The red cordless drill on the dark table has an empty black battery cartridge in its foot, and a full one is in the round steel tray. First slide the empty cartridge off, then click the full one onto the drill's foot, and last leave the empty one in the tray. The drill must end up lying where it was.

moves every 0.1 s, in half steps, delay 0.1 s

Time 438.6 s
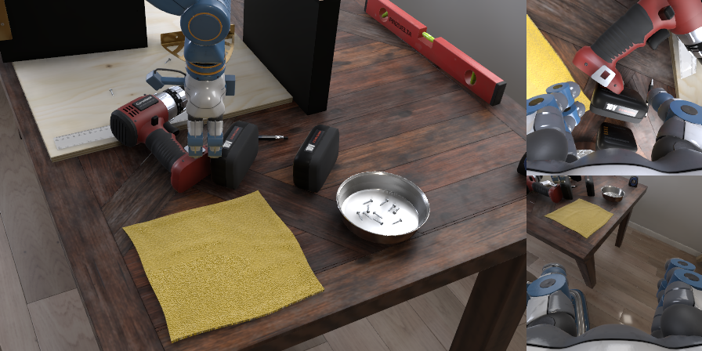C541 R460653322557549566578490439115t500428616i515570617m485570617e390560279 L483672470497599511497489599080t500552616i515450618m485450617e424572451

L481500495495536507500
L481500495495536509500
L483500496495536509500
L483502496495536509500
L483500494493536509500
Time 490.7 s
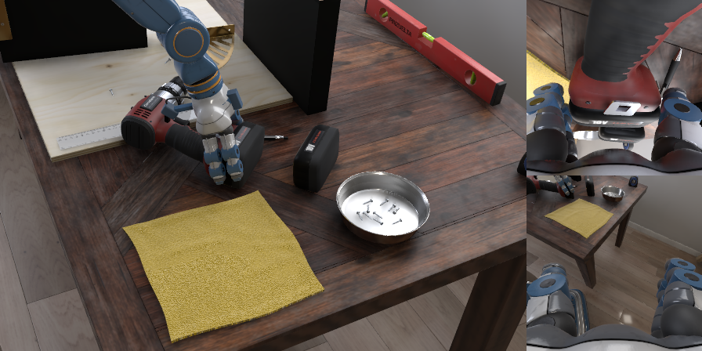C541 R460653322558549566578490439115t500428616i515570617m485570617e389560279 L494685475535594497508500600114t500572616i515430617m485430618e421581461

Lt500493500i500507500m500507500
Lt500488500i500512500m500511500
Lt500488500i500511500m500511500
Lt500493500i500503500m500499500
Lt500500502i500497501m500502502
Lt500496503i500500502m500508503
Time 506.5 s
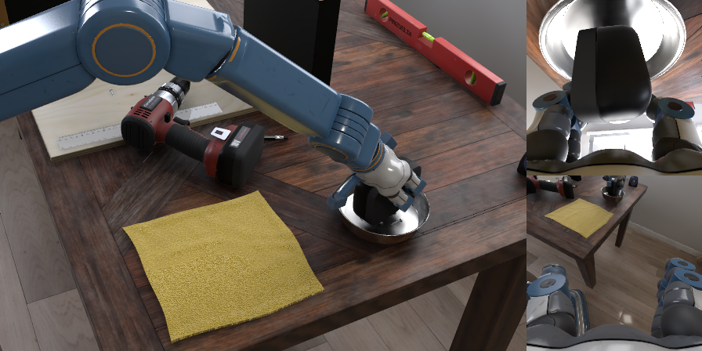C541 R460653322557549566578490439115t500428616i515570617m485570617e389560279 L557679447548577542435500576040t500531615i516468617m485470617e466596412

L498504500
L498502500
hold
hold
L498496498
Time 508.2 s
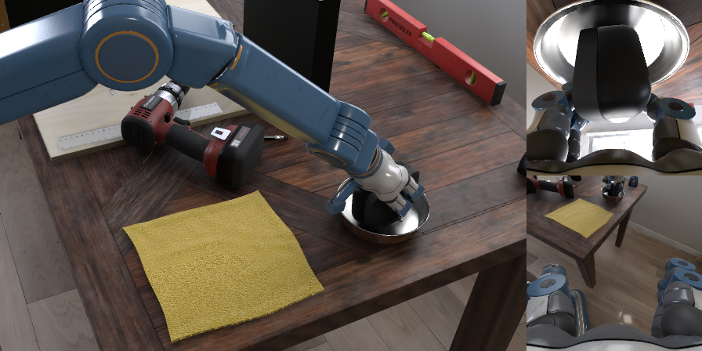C541 R460653322557549566578490439115t500428616i515570617m485570617e389560279 L557681447548577542435500576043t500533616i516467618m486468618e467597411

Lt500502499i500498499m500498499
Lt500508500i499492500m499492500
Lt500508501i499493500
Lt500506501
hold
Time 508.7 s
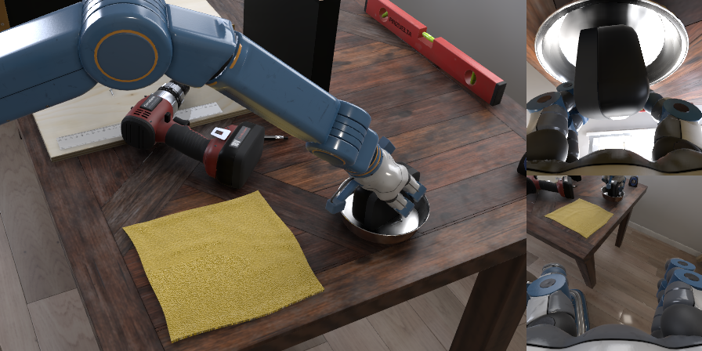C541 R460653322557549566578490439115t500428616i515570617m485570617e389560279 L557681447548577542435500576056t500540616i515461618m485462618e467597411

Li500499500
hold
hold
L500500500
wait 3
L493482495t500506500i500495500m500494500
L486464488t500508500i500493500m500492500
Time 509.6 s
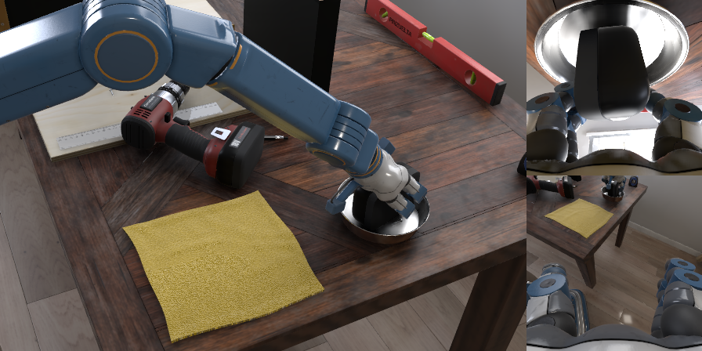C541 R460653322557549566578490439115t500428616i515570617m485570617e389560279 L557681447548577542435500576059t500542616i515459617m485460618e467597411

L479446483i500493500
L475438481
L473434480
L475436479
L479444483
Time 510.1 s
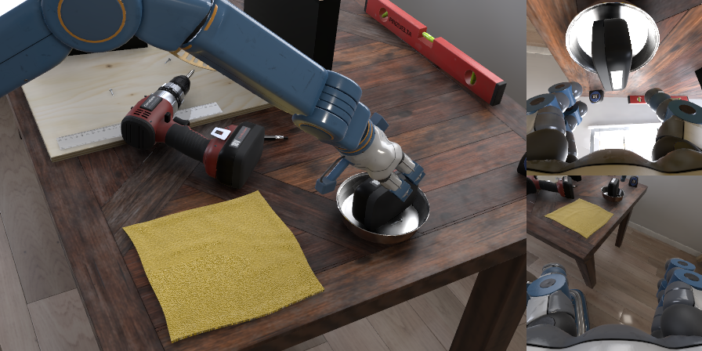C541 R460653322557549566578490439115t500428616i515570617m485570617e389560279 L551665442549577542435500576074t500549616i515453618m485452618e460584409

L484458488
L491478493
hold
L500498500
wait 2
Lt500504501i500496501m500497501
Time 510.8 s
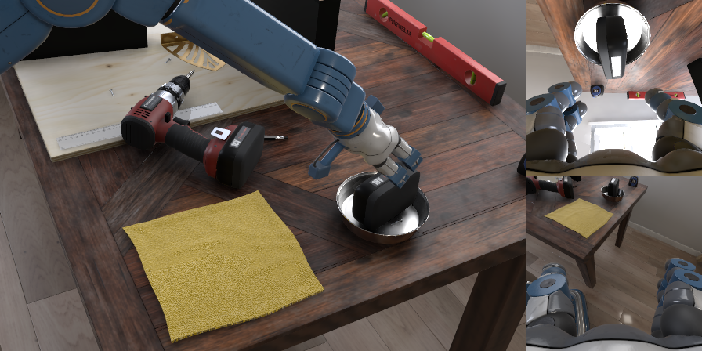C541 R460653322557549566578490439115t500428616i515570617m485570617e389560279 L548657440548577542435500576074t500549616i515452617m485452618e455577408

L500500500t500511503i500489502m500489502
Lt500518501i500482501m500483501
Lt500518499i500482499m500483500
Li500488499m500486498
Lt500508498i500492498
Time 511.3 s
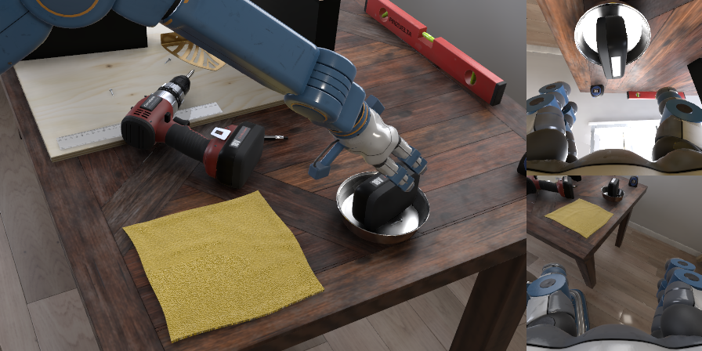C541 R460653322557549566578490439115t500428616i515570617m485570617e389560279 L548658440548577542435500576108t500567617i515435619m485436619e455577408

hold
hold
L495500507496492499500t500499500i500502499m500502499
L490502516489484495500t500491501i500508500m500508500
L485504524483476494500t500488500i500512500m500512500
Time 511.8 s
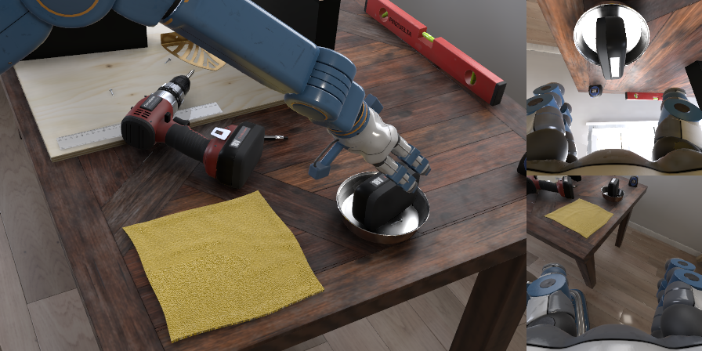C541 R460653322557549566578490439115t500428616i515570617m485570617e389560279 L547658441547578542432502573114t500571616i515432618m485431618e455577408

L482504529479472495500t500489500i500511500m500511500
L480504529479470495500t500490499i500511499m500510499
L480504529479470495500t500490499i500511499m500510499
L482504529479470495500t500489499i500511499m500511499
L482504531479470493500t500489498i500512497m500512497
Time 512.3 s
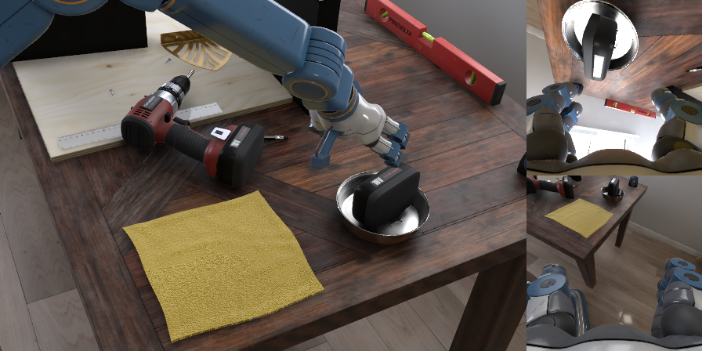C541 R460653322557549566578490439115t500428616i515570617m485570617e389560279 L543659448541583538415519550085t500555616i515448617m485447617e454577414

L482506529479470493500t500488496i500513495m500513495
L480506529479470495500t500487494i500514493m500513493
L482504529479470495500t500487493i500513494m500513494
L482504529479468495500t500488495i500512496m500512496
L480506529479468497500t500489497i500511498m500512498
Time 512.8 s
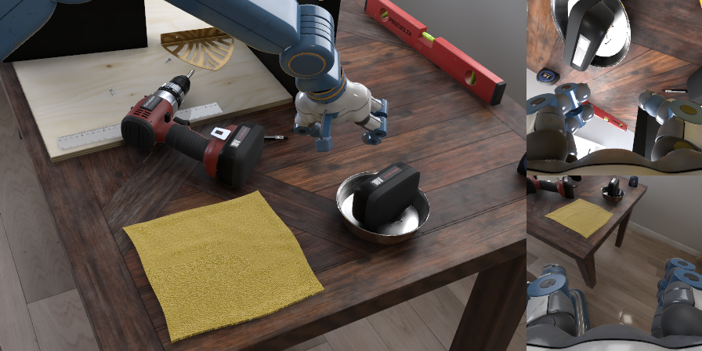C541 R460653322557549566578490439115t500428616i515570617m485570617e389560279 L538661456535588533407531518050t500538610i515466610m485465610e452577420

L480508529481468497500t500489499i500506500
L482508531483468496500t500494499i500505500
L482508531484466498500t500494500i500504500m500504500
L480510529484466498500t500497498i500504499m500503499
L482510529484466498500t500498500i500502500m500502500
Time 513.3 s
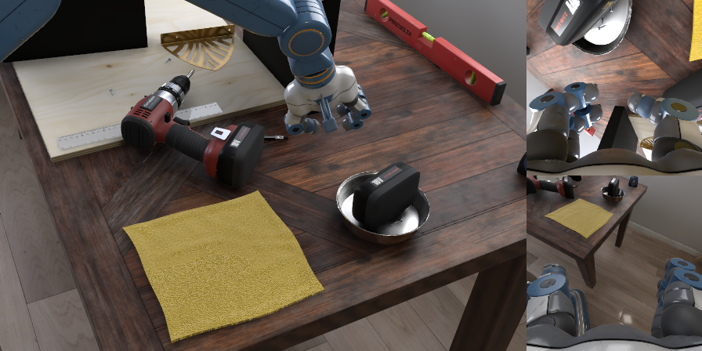C541 R460653322557549566578490439115t500428616i515570617m485570617e389560279 L533663464528592527407534483030t500527608i515474610m485475609e452579425

L482508529484466500500t500497498i500502499m500502499
L482510529486466500500t500495497i500504498m500504498
L480510529486466498500t500499500i500501500m500501500
L480508529486466498500m500500501
L480508529484468500500t500502502i500499501
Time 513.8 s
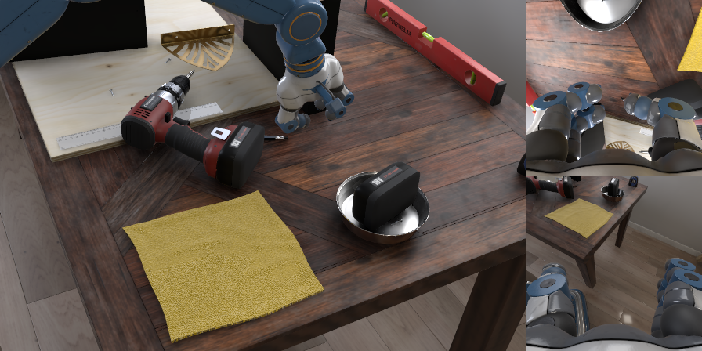C541 R460653322557549566578490439115t500428616i515570617m485570617e389560279 L527666472522595522419530449023t500523606i515478608m485478608e452582430

L482512531486466500500m500499501
L482512531486466500500
L482510529488466502500
L480512529488464504500
L482514529488464504500
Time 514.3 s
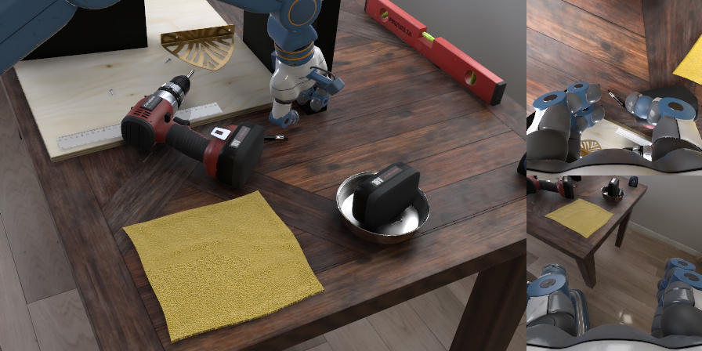C541 R460653322557549566578490439115t500428616i515570617m485570617e389560279 L522669480515598515441521422025t500525608i515477609m485477609e453586434

L482514531490464503500
L480514529490464503500
L480512529490464503500
L482514529493464505500
L482514529493464505500
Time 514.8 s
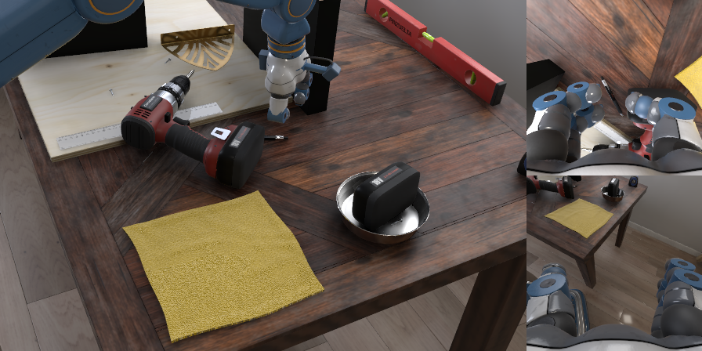C541 R460653322557549566578490439115t500428616i515570617m485570617e389560279 L517673489507599509471511405025t500525608i515477609m485477609e455593439

L482514529490464503500
L482514529490464503500
L482514529491466505500
L485512524492472503500
L488508518494480501500
